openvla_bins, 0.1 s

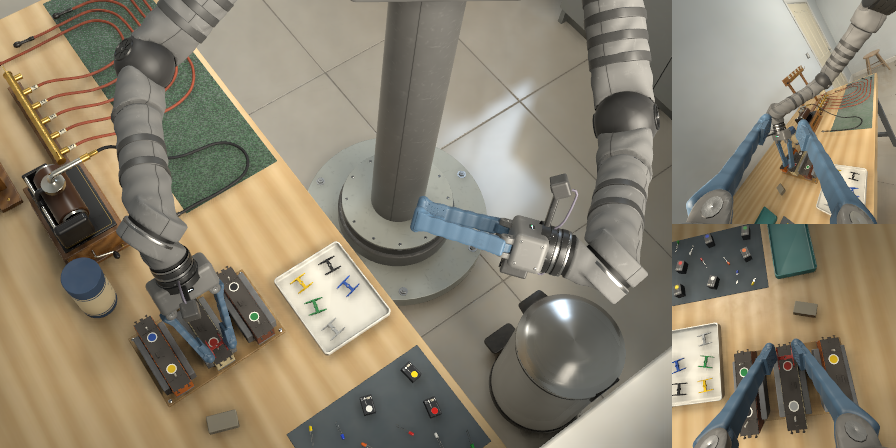R -192 196 1276, 28 76 59, -83 50 -25, 24. L 121 -12 1069, -96 -27 11, 19 -28 94, 40. Camera 2090, 0 -46 -89

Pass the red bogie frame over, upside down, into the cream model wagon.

128 128 129 128 128 128 20 128 128 128 128 128 128 82
